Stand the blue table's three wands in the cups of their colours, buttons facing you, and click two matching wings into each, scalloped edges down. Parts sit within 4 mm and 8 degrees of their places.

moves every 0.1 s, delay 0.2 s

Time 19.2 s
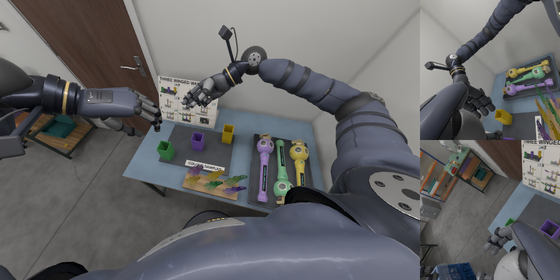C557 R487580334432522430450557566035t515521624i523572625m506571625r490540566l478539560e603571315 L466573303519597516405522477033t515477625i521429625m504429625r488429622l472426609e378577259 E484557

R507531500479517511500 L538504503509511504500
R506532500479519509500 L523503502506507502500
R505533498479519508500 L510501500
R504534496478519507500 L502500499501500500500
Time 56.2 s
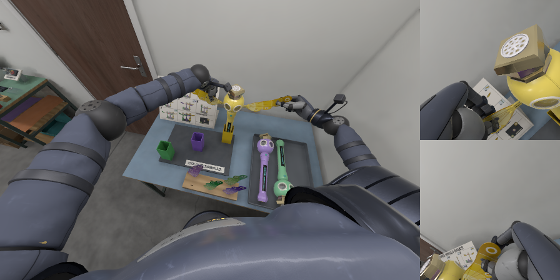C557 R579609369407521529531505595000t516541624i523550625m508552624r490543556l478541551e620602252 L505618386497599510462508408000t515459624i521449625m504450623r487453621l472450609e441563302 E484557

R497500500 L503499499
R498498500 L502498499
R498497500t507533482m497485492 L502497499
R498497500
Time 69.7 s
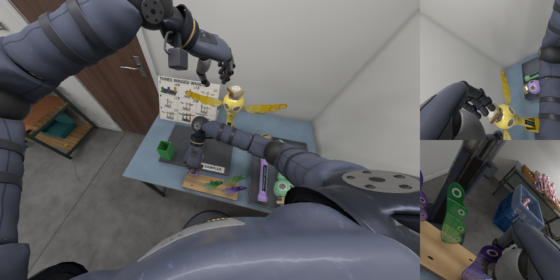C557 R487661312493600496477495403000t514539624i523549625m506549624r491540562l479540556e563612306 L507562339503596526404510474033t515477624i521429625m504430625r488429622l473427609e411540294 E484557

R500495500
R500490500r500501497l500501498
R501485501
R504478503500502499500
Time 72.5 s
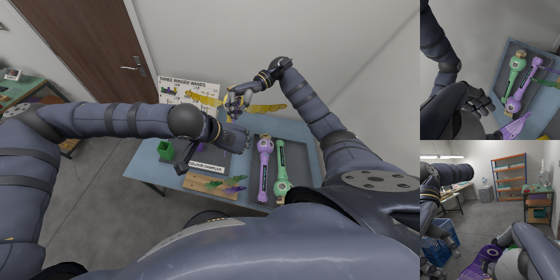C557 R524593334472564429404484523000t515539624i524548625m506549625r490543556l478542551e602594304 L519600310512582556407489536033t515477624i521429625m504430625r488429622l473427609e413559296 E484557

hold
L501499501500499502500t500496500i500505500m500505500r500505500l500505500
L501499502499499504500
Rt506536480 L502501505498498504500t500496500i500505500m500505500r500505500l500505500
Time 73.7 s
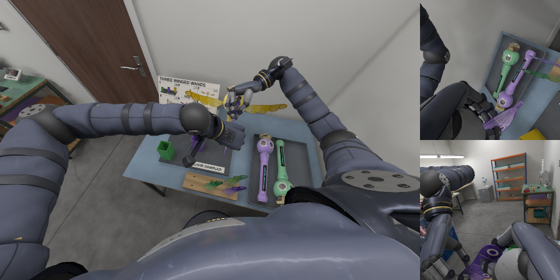C557 R524593335472565429404484523000t515539624i524548625m506549625r490543556l478542551e602594304 L519609317505584554407484534011t515469624i521443626m504442625r488443622l473440609e417562297 E484557

Lt499495500m500504500l500504500
Lt499495500
Lt500494498i499507498m500502499r500504500l500504500
Lt502481492i498515494m500505497l500504500
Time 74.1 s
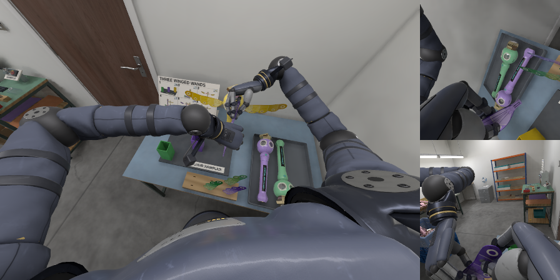C557 R524593335472565429404484523000t515539624i524548625m506549625r490543556l478542551e602594304 L519611319505584554407484534000t515463625i521448626m504449626r488449622l473446609e416563297 E484557

Lt504469484i498522490m501508495
L500500500t505466481i498523488m501509495
Li499524488m501509495r501506497
Lt504467482
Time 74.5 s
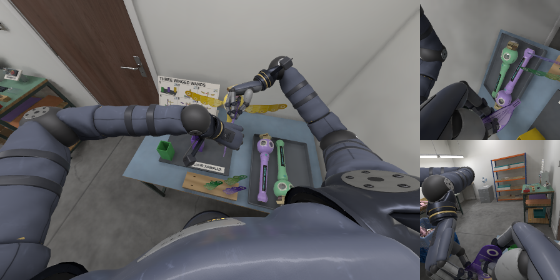C557 R524593335472565429404484523000t515539624i524548625m506549625r490543556l478542551e602594304 L519611319505584554407484534000t515460624i520449626m504450625r488452622l473450609e416563297 E484557

hold
Rt505528487i495487494m498486492
Rt502510497i498495499m499495498
R500499501t500499500i500501500m500501500
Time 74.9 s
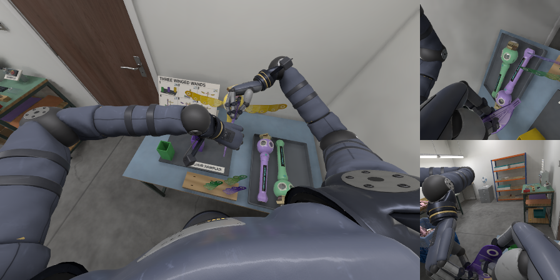C557 R524593335472565429404484523000t515539624i524548625m506550625r490543556l478542551e602594304 L519611319505584554407484534000t516459623i521449626m504451624r488453622l473451609e416563297 E484557

Rt500498500i499502501m500502500
Rt500498499i500504500m500503499
Rt500498499i500505500m500504499
Rt500489499i501517499m500513500r500498503l501498502
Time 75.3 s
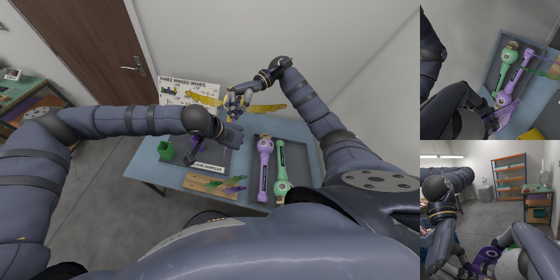C557 R524593335472565429404484523000t515536625i524548625m507551625r490543556l478542551e602594304 L519611319505584554407484534000t516459623i521449626m504451624r488453622l473451609e416563297 E484557

R501497503t500482500i500531497m500519500r500497504l500499503
R502493507t500477501i501530498m500521501r500498507l500498506
R504487514t500475501i499527500m500526501
R506484519501501500500t500480500i499518501m500523500r500499503l500500503
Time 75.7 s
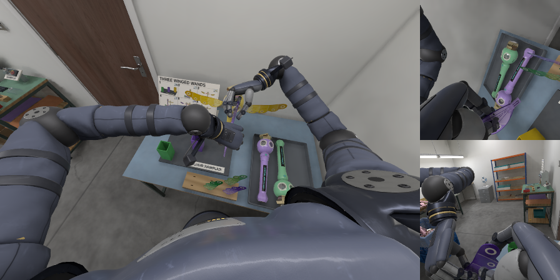C557 R524593335472565429404484523015t515529624i524558626m507560625r490542558l479541552e602593304 L519611319505584554407484534000t516459623i521449626m504451624r488453621l473451609e417563297 E484557

R508487522502503498500t500489500r500500502l501500502
R511496520505506495500i500504500r500500502
R515512513509509491500
R520527505513512488500r500500501l500500501e529492481 L500500500500499500500
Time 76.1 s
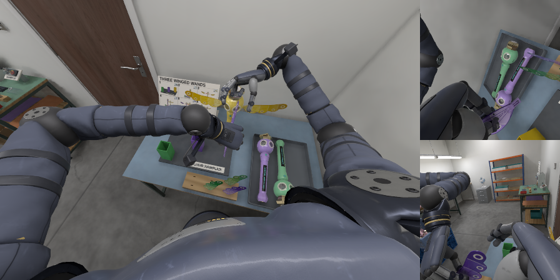C557 R527587343471566430404485525078t515500625i523593625m507592625r490540564l478540558e600590309 L519611319505584554407484534000t516459623i521449626m504451624r488453621l473451609e417563297 E484557

R525539496515511486500r500500501 L496499502499497499500
R529547489516509485500 L490499506497495497500
R529550485516506484500 L480500512494490495500
R527551484514502483500 L470501518492485493500
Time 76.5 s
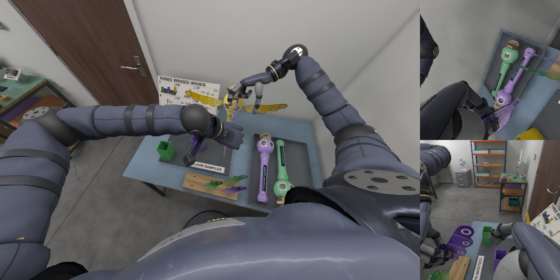C557 R534595347473579445407494537080t515499625i524594625m507594625r490540565l479539559e610586302 L519611319505584554407484533000t516459623i521449626m504451624r488453621l473451609e416563296 E484557

R526552485512498484500 L461501524490481490500t503468483i497525488m501508496
R527553488510496485500 L455502527489479488500
R527555491508495485500 L451504528489478488500
R527555492507493486500 L449505527489479488500e467507471
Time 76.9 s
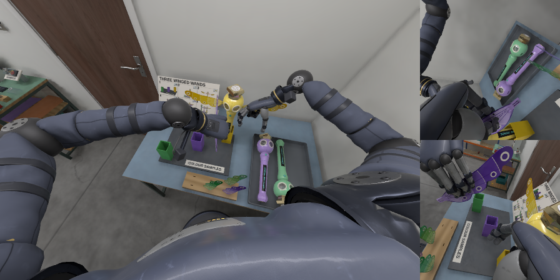C557 R548621341494594467410509542080t515499625i524594625m507594625r490540566l478539560e623581288 L507611326504589544401498513000t516460624i521449626m504451624r488453621l473451609e404566290 E484557

R527555495507492487500 L447506526490479488500e468506469
R527556497507492487500 L446507524491479487500e472507469
R526557497507492488500 L444508522491479487500
R525556497507492488500 L442508522492479487500
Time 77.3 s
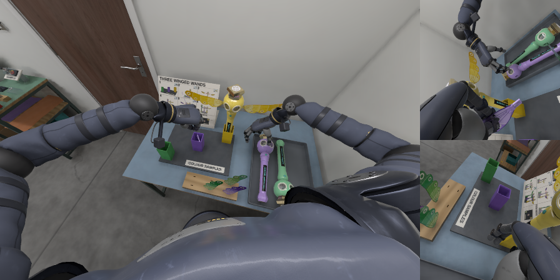C557 R561645338517596479409524535080t515499625i524594625m507594625r490540566l478539560e625581282 L485613338509595531404516479000t516460624i522450626m505451625r488453622l473451609e390570277 E484557

R523551497507492489500 L442510519494480488500
R519543498507493491500 L443510517494482488500
R513531499505495494500 L448509514495484489500
R508519500503497496500 L455508511497486491500
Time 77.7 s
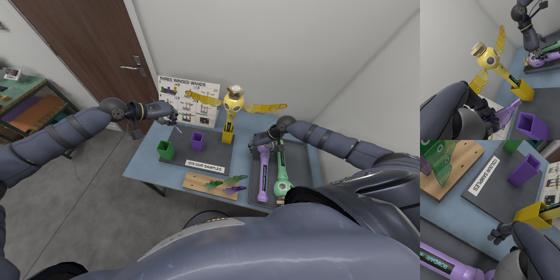C557 R573669338535593491411537527080t515499625i524594625m507594625r490540566l478539560e623587280 L460617347519595524420529448000t516460624i522450626m505451625r488453622l473451609e380574264 E484557

R504508500 L468506507498490494500
R501502500 L481503504499494497500e497499494
L492501501499497499500
hold
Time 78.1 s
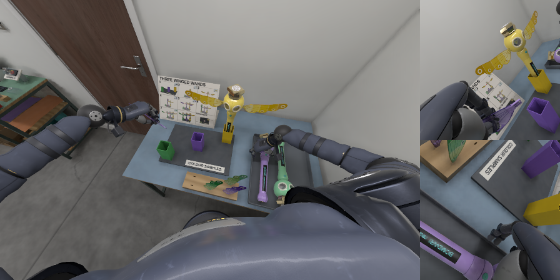C557 R578678338542591497412541524080t515499625i524594625m507594625r490540566l478539560e622591279 L442620352527593523436536432000t516460624i522450626m505451625r488453622l473451609e376577255 E484557

L501500500500500500500
hold
R500500500t500502499i500494500m500495500
R502503500t500503499
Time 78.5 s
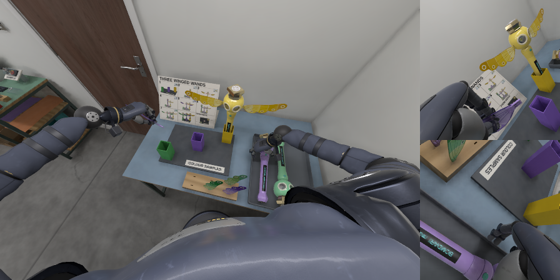C557 R577679338542591498412541525080t515499625i524594625m507594625r490540566l478539560e622591279 L439621352528593523439536430000t516460624i522450626m505451625r488453622l473451609e376577254 E484557

R503507500t500504500i500494500m500495500
R506513499t500506500i500494500m500495500
R509518499t500506500i500494500m500495500
R510521499t500505500i500494500m500495500
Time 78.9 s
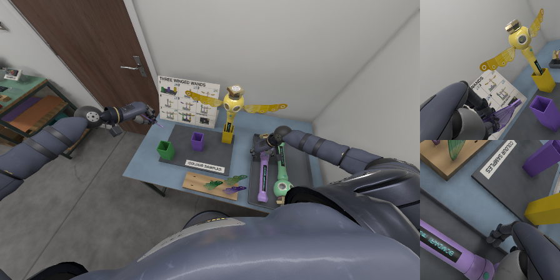C557 R578679338542591498412541525073t515501624i524589625m507590625r490540566l478539560e622592278 L439621352528593523439536430000t516460624i522450626m505451625r488453622l473451609e376577254 E484557

R509520500500500499500t500505500i500495500m500495500
R507515500t500505500i500495500m500495500
R504509500t500505500i500495500m500495500
Rt500505500i500495500m500495500
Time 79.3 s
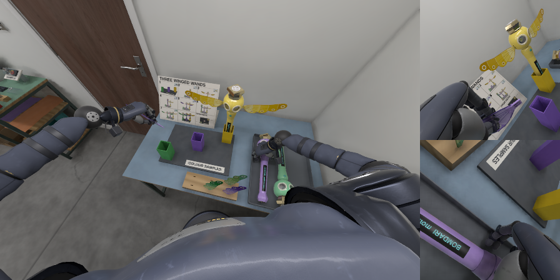C557 R582688338542590497413542524058t515509624i524581625m506583625r490540566l478539560e619595278 L439621352528593523439536430000t516460624i522450626m505451625r488453622l473451609e376577254 E484557

Rt500504500i500496500m500495500
R500500500t500504500i500496500m500495500
Rt500504500i500496500m500495500
Rt500504500i500496500m500495500
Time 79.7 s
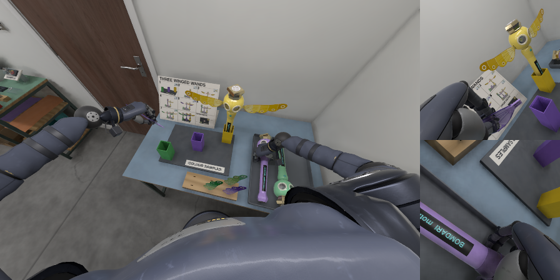C557 R583691338543590497413542524046t515515624i524575625m506576625r490540566l478539560e619596278 L439621352528593523439536430000t516460624i522450626m505451625r488453622l473451609e376577254 E484557

Rt500499500i500496500m500501500
Rt500501500i500501500m500499500
Rt501516498i499495499m500493498r500500499l500500499 Lt502466482i497523489r501505497
Rt502530493i498488497m499486496r500500497l501500497
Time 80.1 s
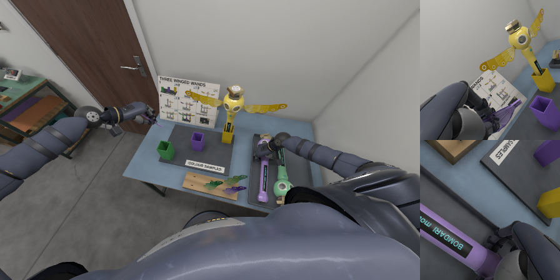C557 R583691338543590497413542524042t515515624i524571625m506574626r490540566l478539560e619596278 L439621352528593523439536430000t516460624i522450626m505451625r488453622l473451609e376577254 E484557

Rt503539487i498482495m499481493
Rt503537488i498482495r500500497l501501497
Rt503537488i498480494m499478492r500500497
Rr500500497l500500498
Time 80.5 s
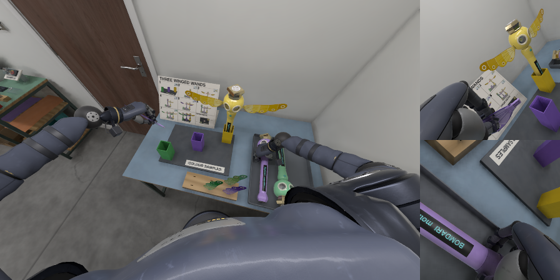C557 R583691338543590497413542524037t515520624i523571625m506573625r490540563l479539557e619596278 L439621352528593523439536430000t516460624i521450626m505451624r488454621l473451609e376577254 E484557

Rm499479492r500500497l500500498
R500499500
R500496500t504538487r500501497l500501498
R500492500
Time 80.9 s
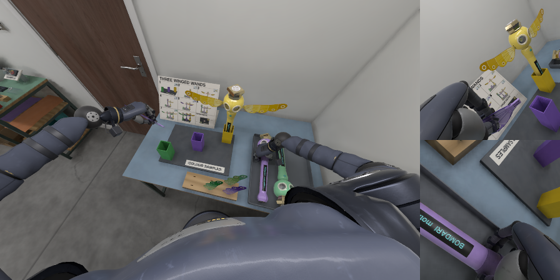C557 R583691338543590497413542524037t515519624i523570625m506573625r490540560l479540554e619596278 L439621352528593523439536430000t516460624i521450626m505451624r488454621l473451609e376577254 E484557

R500484500
R498477499t503537487r500501499l500501498
R493470497499497500500
R485466494498493499500
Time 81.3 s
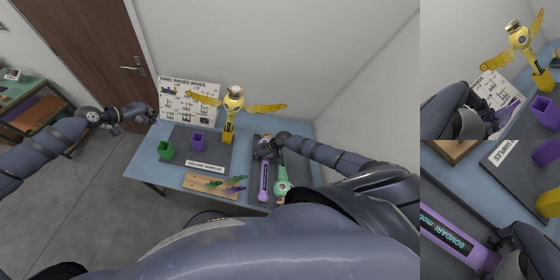C557 R583689337543590497413542524037t515519624i523570625m506573625r490541557l478541553e620594277 L439621352528593523439536430000t516460624i521450626m505451624r488454621l473451609e376577254 E484557

R475463490498488498500r499501499
R467463483497484497500
R461465476498480495500
R459467472500478494500
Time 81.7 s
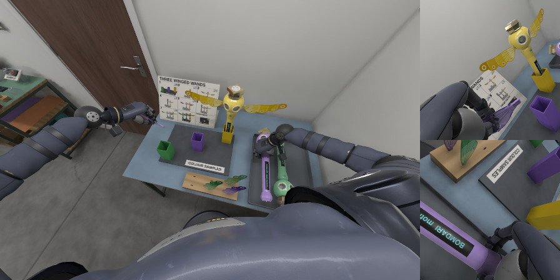C557 R579675336544590499411543517037t515519624i523570625m506573625r490542557l478542551e624587279 L439621352528593523439536430000t516460624i521450626m505451624r488454621l473451609e376577254 E484557

R458471473502477493500
R459476478506477491500
R461480487510479491500
R462482497513481492500
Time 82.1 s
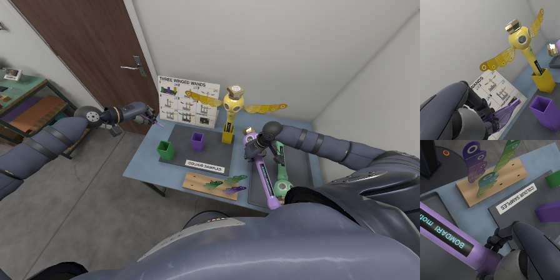C557 R560659325549585516415551486037t515519624i523570625m506573625r490542556l478542551e621589283 L439621352528593523439536430000t516460624i521450626m505451624r488454621l473451609e376577254 E484557

R462483506517484492500
R463483513521488493500
R464481517524492495500
R464478519526495497500
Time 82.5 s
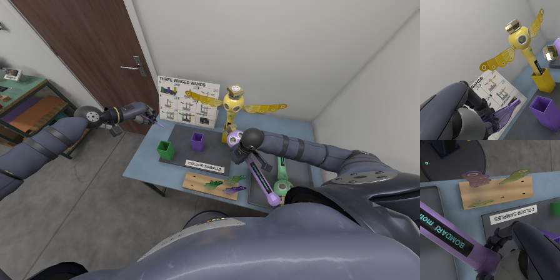C557 R544650324551572546429566475037t515519624i523570625m506573625r490542556l478542551e610600289 L439621352528593523439536430000t516460624i521450626m505451624r488454621l473451609e376577254 E484557

R466476520527498500500
R468475521527501503500
R471473521527505506500
R473472520526507508500
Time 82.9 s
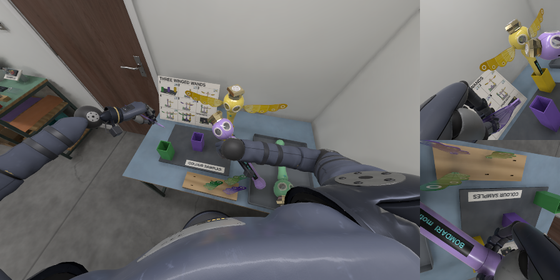C557 R528640333550546573434575497037t515519624i523570625m506573625r490542556l478542551e595608295 L439621352528593523439536430000t516460624i521450626m505451624r488454621l473451609e376577254 E484557

R474471520525508510500
R474470520525509512500t502537487r500501500 Li497524488r501504498
R472469521524510513500
R470469522523510514500
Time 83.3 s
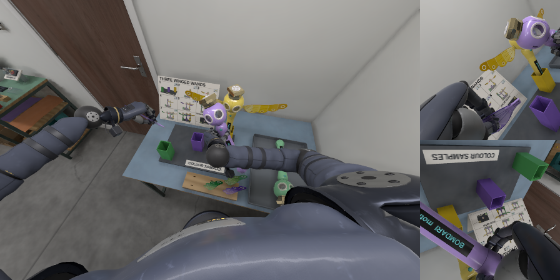C557 R516627343554522581428562531037t515519624i523570625m506573625r490542556l478542551e583613298 L439621352528593523439536430000t516460624i521450626m505451624r488454621l473451609e376577254 E484557

R468470522522509514500 Li496522489
R466472522520507513500e461497513
R464477522517504512500
R465483520513502510500
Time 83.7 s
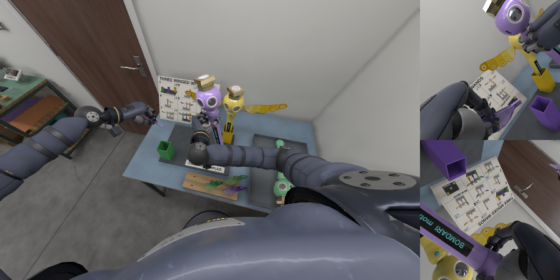C557 R503614352564506577425530559037t515519624i523570625m506573625r490543556l478542551e567615302 L439621352528593523439536430000t516460624i522450626m505451624r488454621l473451609e376577254 E484557

R469490517509499508500
R473496513507497506500
R481500509504497504500
R489501505502498502500
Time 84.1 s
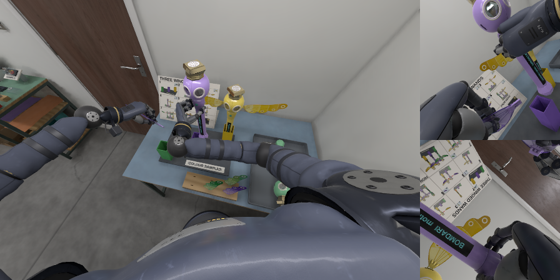C557 R489606361566500575425506566037t515519624i523570625m506573625r490543556l478542551e552613306 L439621352528593523439536430000t516460624i522450626m505451624r488454621l473451609e376577254 E484557

hold
R500500500500499500500
R500500500
hold
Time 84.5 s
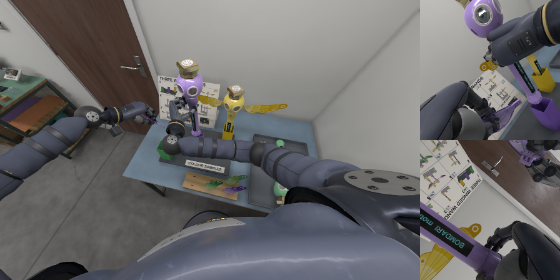C557 R483606364565500576424500565037t515519624i523570625m506573625r490543556l478542551e548612306 L439621352528593523439536430000t516460624i522450626m505451624r488454621l473451609e376577254 E484557

Rt501537487
hold
hold
R502501499500499500500
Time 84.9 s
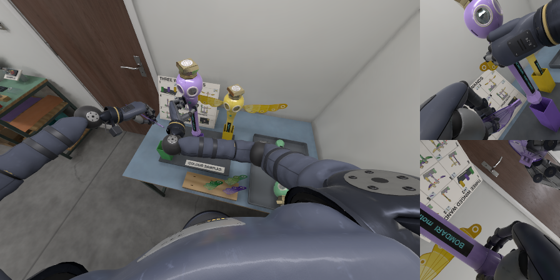C557 R483606364564500577423500564037t515519624i523570625m506573625r490543556l478542551e548612306 L439621352528593523439536430000t516460624i522450626m505451624r488454621l473451609e376577254 E484557

R502504499499499500500
R502510500499499500500
R502515500499499500500
R502521499
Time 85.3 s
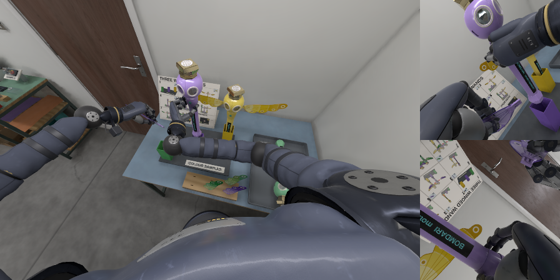C557 R483607364563500577423500563037t514519624i523570625m506573625r490543556l478542551e549612306 L439621352528593523439536430000t516460624i522450626m505451624r488454621l473451609e376577254 E484557

R501526499500499500500e504504496
R501534500e502505494
R501540500e499507491
R500543499e496508489
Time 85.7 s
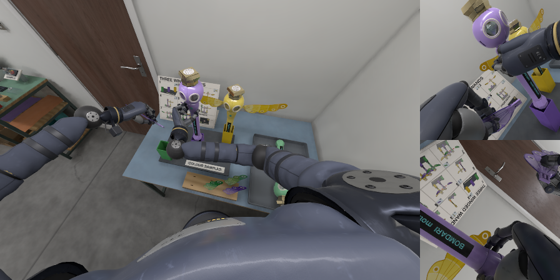C557 R483616364562501578422501562037t514519624i523570625m506573625r490543556l478542551e551614304 L439621352528593523439536430000t516460624i522450626m505451624r488454621l473451609e376577254 E484557

R500542499e494507489
R500536500e494506491
R500526499e495504494
R500515499
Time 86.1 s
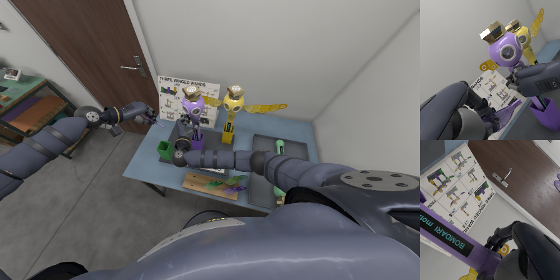C557 R484632364562501578422501562037t514519624i523570625m506573625r490543556l478542551e550618299 L439621352528593523439536430000t516460624i522450626m505451624r488454621l473451609e376577254 E484557

R500507500
hold
hold
Lt502466481i496523488m499507496r502506497
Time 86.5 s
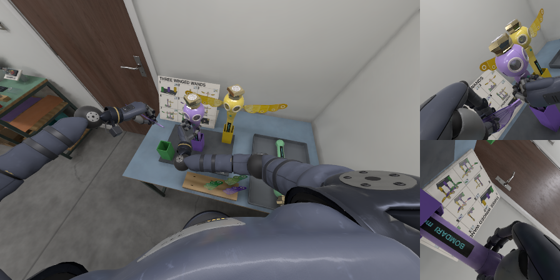C557 R483642364562500578422501562037t514519624i523570625m506573625r490543556l478542551e548619298 L439621352528593523439536430000t516460624i522450626m505451624r488454621l473451609e376577254 E484557

hold
Rt502529492i499486496m500484495 Lm500505497r501505497
Rt500510499i500495499m500494499 Li497524487m501503499r500503498
R501500500t500499500i500501500m500501500
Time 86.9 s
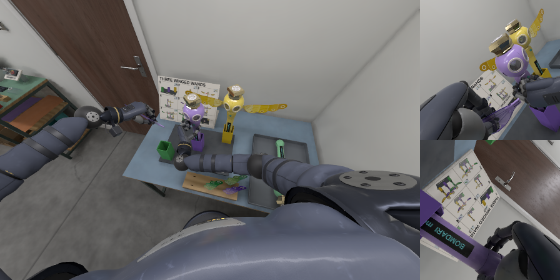C557 R483642364562501579421501562037t514519624i523570625m506573625r490543556l478542551e548619298 L439621352528593523439536430000t516460624i521449626m503451624r489454621l473451609e376577254 E484557

Rt500498500i500502500m500502500 Lt502467482i497525487m500505498r501504498
Rt500498500i500503500m500503500
Rt500497500i500504500m500504500
R500499499t501490499i500512500m500511499r500498503l500498504
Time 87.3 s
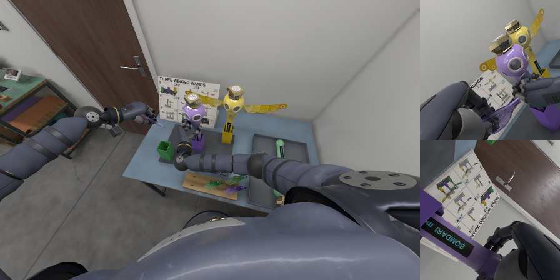C557 R483642364562501578422501562041t514517624i523571625m506574626r490543556l478542551e548619298 L439621352528593523439536430000t516459623i521449626m504450625r488453621l473451609e376577254 E484557

R499499496500499500500t501488499i500515500m500513499r500497504l500499503
R497500492500496500500t501491500r500498506l501498506
R494500485500493500500m501504500l501500503
R493500479500490500500i501502500l500500503
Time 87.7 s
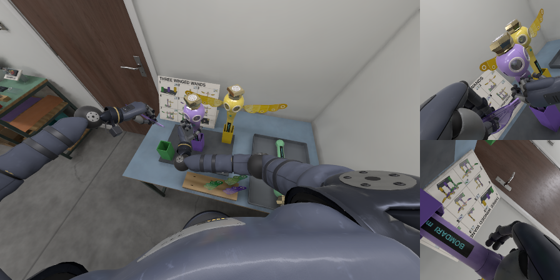C557 R483642364562501579421501562056t514510624i523580625m506583625r490541558l478540553e548619297 L439621352528593523439536430000t516459623i521449626m503451625r488453621l473451609e376577254 E484557

R492500475500488500500r500500502l500500502
R492499475500488500500t500501500r500500502
R493499481500491500500r500500502
R496500489500495500500r500500502l501500501
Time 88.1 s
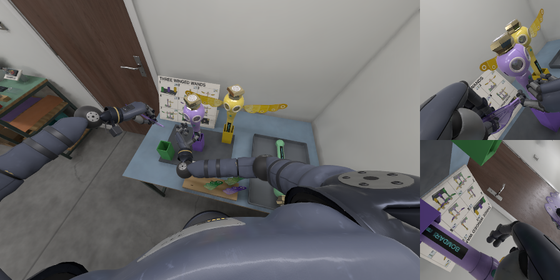C557 R480642355550501587413501550070t515504624i524589625m507589625r490540563l478540558e554620296 L439621352528593523439536430000t516459623i521449626m503451625r488453621l473451609e376577254 E484557

R498500495500498500500
hold
hold
hold
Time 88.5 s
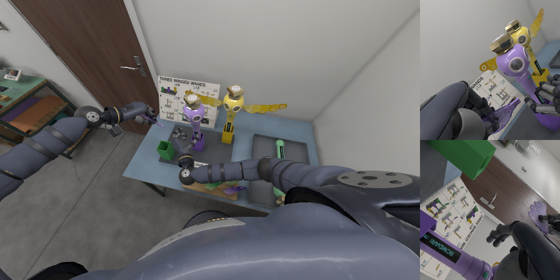C557 R477642350542501591409501542070t515504624i524589625m507589625r490540566l479540559e557621295 L439621352528593523439536430000t516459623i521449626m503451625r488453621l473451609e376577254 E484557

R502498496498500498500t500503500i500497500m500497500 L501500502501499502500
R506496492494501497500t500512500i500489500m500489500 L503500506501498504500
R512492484488502495500t500513500i500488500m500488500e511500500 L507499512501496507500
R518488477483502492500t500512500i500488500m500488500 L511498519501493510500
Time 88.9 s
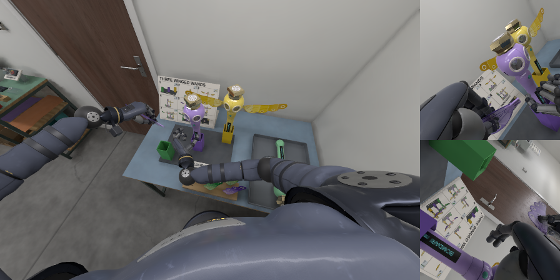C557 R478642349542502591409503541068t515505624i524588625m507589625r490540566l479540559e557621295 L439621353527593524439536429000t516459623i521449626m503451625r488453621l473451609e376576255 E484557

R522485472479499490500t500502500i500498500m500499500 L515495527499490513500
R524485470476496489500t501514498i499493499m499493499r500500498l500500499 L518493531496488514500t501468483i497526487
R523488471475493489500t500503500i500497500m500496500r501500500l500499500 L521491530494488513500
R520493474475491489500t501500500i500499500m500499500r500500501e515494505 L522492525494489511500
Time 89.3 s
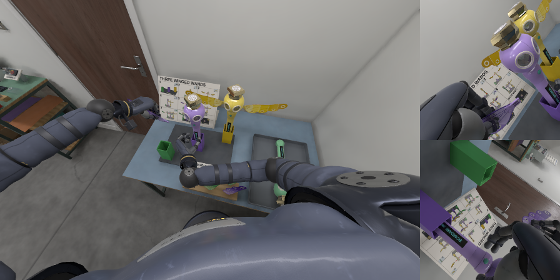C557 R483638342544516589411519541042t515518624i524575625m507575625r490540566l479540559e564621294 L442621359515595526441529425000t516459623i521449626m503451625r488453621l473451609e380572264 E484557

R517498477475489489500t501512498i499493499m500494499r500500499l500500499e514492507 L521496514496492507500
R516501479476488490500t500499500i500500501m500499500r499500500l500500501e513492507 L518500505497496504500
R516503481476487490500i500501501l500500501 L513501500
R517504484476486490500m500503501r500500501 L508500498
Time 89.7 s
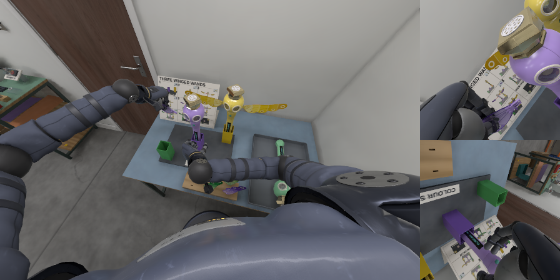C557 R493635328536544582413547513031t516525624i523571625m506572625r490540566l479539559e571619295 L451618371493598518451512414000t516460624i521449626m503451625r488453621l473451609e391569279 E484557

R520504486476486491500 L504500498
R522504488476486491500
R525502488477484492500
R528499488477483494500
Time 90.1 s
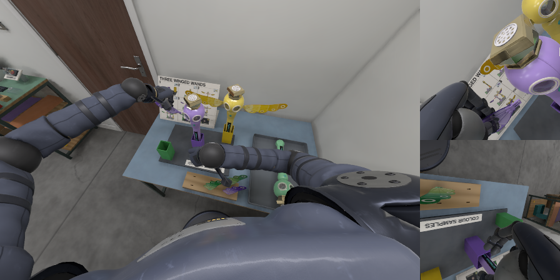C557 R500638320528567569422557477034t515522624i523572626m506572625r490540566l478539560e578614299 L455618371492598517452511413000t516460624i521449626m503451625r488453621l473451609e394569282 E484557

R530498485478483495500
R531499483478482497500
R531500479478481499500
R530502475478481501500
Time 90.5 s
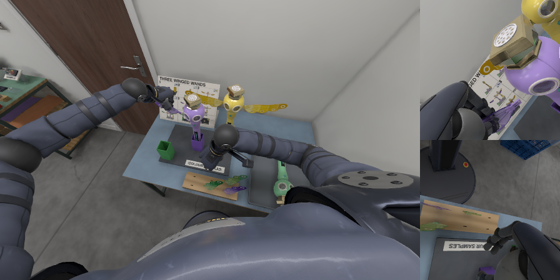C557 R510638314521582553436552444035t515522624i523572626m506572625r490540566l478539560e589608300 L455618370492598517452511413000t516460624i521449626m503451625r488453621l473451609e394569282 E484557

R528505472478482503500 L500500500
R527507470478483505500
R525508471479486507500e525492480
R522508475482489507500
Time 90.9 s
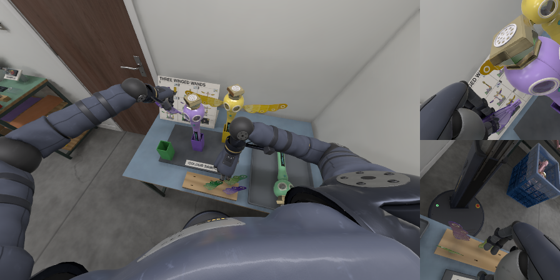C557 R524639301507597525459526412035t515522624i523572626m506572625r490540566l478539560e601602297 L455618371492598517452511413000t516460624i521449626m503451625r488453621l473451609e394569282 E484557

R516507483488492505500
R510504490493496504500
R504502495496498502500
hold
